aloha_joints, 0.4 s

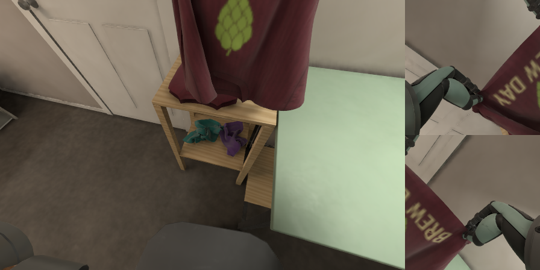R joints 127 61 -66 98 102 -101 94, 568 -100 452, 38 3 -92, 92 7 38, 0, tips 12 22 104, 17 34 102, 3 36 104. L joints 120 60 -56 98 101 -107 93, 568 98 451, 37 -3 -93, -92 9 -37, 0, tips 14 -25 103, 18 -36 103, 4 -34 103. Torso joints 175. Base. Camera 181 6 476, 52 11 -85, 15 -99 -4
[2.096, 1.048, -0.979, 1.717, 1.771, -1.871, 1.622, 0.00, 0.014, -0.025, 0.103, 0.018, -0.036, 0.103, 0.004, -0.034, 0.103, 2.222, 1.060, -1.154, 1.708, 1.777, -1.767, 1.639, 0.00, 0.012, 0.022, 0.104, 0.017, 0.034, 0.102, 0.003, 0.036, 0.104, 0.175, 0.000, 0.000, 0.000]

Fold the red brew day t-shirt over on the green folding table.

[2.103, 1.036, -0.983, 1.710, 1.770, -1.875, 1.626, 0.00, 0.016, -0.053, 0.091, 0.015, -0.019, 0.094, 0.004, -0.028, 0.099, 2.216, 1.072, -1.150, 1.713, 1.777, -1.762, 1.633, 0.00, 0.016, 0.052, 0.091, 0.014, 0.020, 0.093, 0.005, 0.028, 0.098, 0.175, -0.003, 0.106, -0.075]
